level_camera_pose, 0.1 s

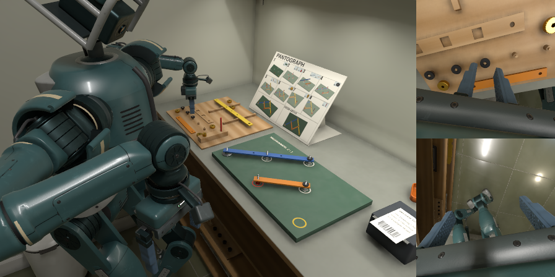R -73 446 377, -1 100 0, -58 0 -82, 110. L -92 615 1285, 0 100 0, 2 0 -100, 30. Base. Camera 676, -2 52 86, 100 3 0
R482611344499600500442500418110 L477654571500600500502500400030 B500500500

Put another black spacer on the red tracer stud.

L477656572500600500502500400030
